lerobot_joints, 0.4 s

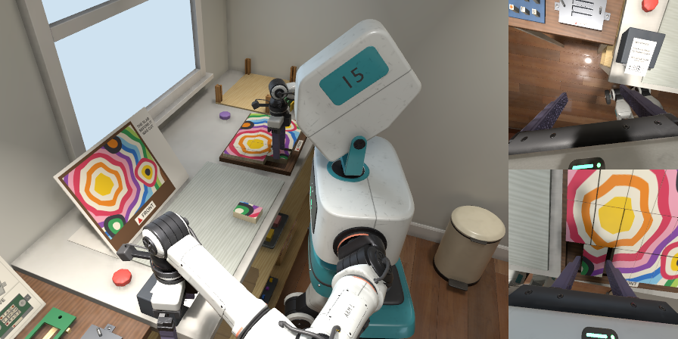R joints 90 112 -82 121 -84 100 25, 235 -502 906, -6 2 -100, -26 -97 0, 61. L joints 132 61 -110 99 -67 104 -142, 419 340 1052, 0 0 -100, 0 -100 0, 128. Torso joints 299. Base. Camera 244 796 1805, 5 -79 -61, -100 -7 1
{"right_j1.pos": 90.3, "right_j2.pos": 111.7, "right_j3.pos": -82.1, "right_j4.pos": 121.1, "right_j5.pos": -84.2, "right_j6.pos": 100.2, "right_j7.pos": 24.7, "right_grip.pos": 48, "left_j1.pos": 132.3, "left_j2.pos": 60.8, "left_j3.pos": -110.1, "left_j4.pos": 99.3, "left_j5.pos": -67.5, "left_j6.pos": 103.9, "left_j7.pos": -142.3, "left_grip.pos": 100, "t1.pos": 299.0, "forward.pos": 0.0, "left.pos": 0.0, "turn_left.pos": 0.0}

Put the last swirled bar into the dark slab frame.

{"right_j1.pos": 90.5, "right_j2.pos": 106.6, "right_j3.pos": -76.8, "right_j4.pos": 123.2, "right_j5.pos": -80.4, "right_j6.pos": 104.4, "right_j7.pos": 33.2, "right_grip.pos": 48, "left_j1.pos": 132.3, "left_j2.pos": 60.8, "left_j3.pos": -110.1, "left_j4.pos": 99.2, "left_j5.pos": -67.5, "left_j6.pos": 103.9, "left_j7.pos": -142.3, "left_grip.pos": 100, "t1.pos": 299.0, "forward.pos": 0.0, "left.pos": 0.0, "turn_left.pos": 0.0}
